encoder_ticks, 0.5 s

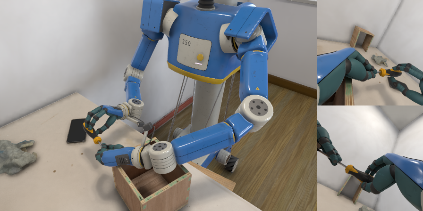R joints 15 21 -40 100 -81 -52 102, 634 -101 858, 95 -3 -32, 32 -13 94, 27, tips 15 24 123, 24 65 125, 6 67 124. L joints 54 38 -55 65 137 -37 -4, 670 1 859, -28 -88 -39, -95 31 -2, 0, tips 12 -41 124, 22 -45 124, 6 -51 126. Torso joints 517. Base. Camera 1004 483 1443, -64 -49 -59, -61 79 0
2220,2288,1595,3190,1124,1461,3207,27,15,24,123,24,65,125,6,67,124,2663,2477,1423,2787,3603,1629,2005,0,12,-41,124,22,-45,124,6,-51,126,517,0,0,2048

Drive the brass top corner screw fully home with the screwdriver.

2223,2279,1602,3195,1158,1467,3176,9,17,46,118,23,52,122,6,56,121,2647,2462,1439,2769,3621,1616,1991,0,15,-40,123,25,-53,125,7,-55,125,516,0,0,2048
